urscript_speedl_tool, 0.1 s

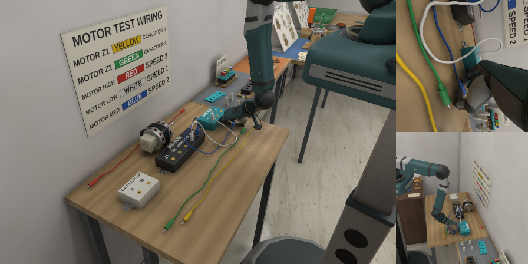R 154 653 1021, 13 86 49, -96 0 26, 8, tips 17 30 106, 18 62 107, 6 43 74. Camera 1492, 0 56 83, 100 0 0

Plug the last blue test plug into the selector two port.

speedl(in_tool([0.000, 0.000, 0.000, 0.00, 0.00, 0.00]), a=5)
rq_move(244)
set_thumb([-0.002, 0.051, -0.002])
set_index([0.000, -0.062, 0.000])
set_middle([0.000, 0.000, 0.000])
